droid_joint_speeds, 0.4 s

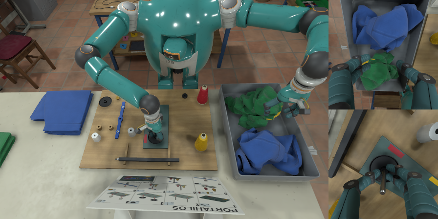R joints 98 45 -89 87 -87 74 23, 518 -106 879, 3 -1 -100, -78 -63 -2, 11, tips 0 -15 145, 12 15 147, -12 11 147. L joints 90 80 -64 89 -81 97 -59, 499 369 1037, 0 0 -100, 0 -100 0, 58, tips 0 38 145, 12 -37 147, -12 -37 147. Torso joints 467. Base. Camera 877 -9 1622, -56 -7 -83, -4 100 -6

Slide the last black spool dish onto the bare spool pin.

[0.00, 0.00, 0.00, 0.00, 0.00, 0.00, 0.00, 0.73, 0.000, -0.025, 0.000, 0.000, 0.022, 0.000, 0.000, 0.031, 0.000, 0.00, 0.00, 0.00, 0.00, 0.00, 0.00, 0.00, 0.54, 0.000, 0.000, 0.000, 0.000, 0.000, 0.000, 0.000, 0.000, 0.000, 0.000, 0.000, 0.000, 0.000]
